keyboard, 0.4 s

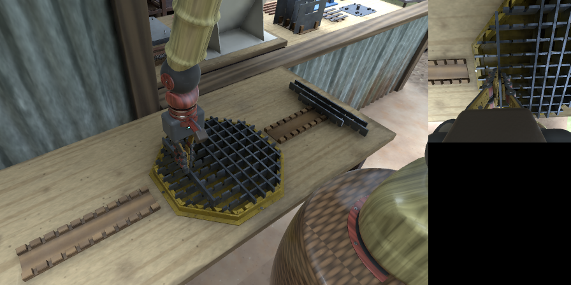R -59 581 522, 0 100 2, 82 -1 58, 5. Base. Camera 662, 2 69 72, 100 -3 0

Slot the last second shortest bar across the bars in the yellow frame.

> a3 f13 s2 x5
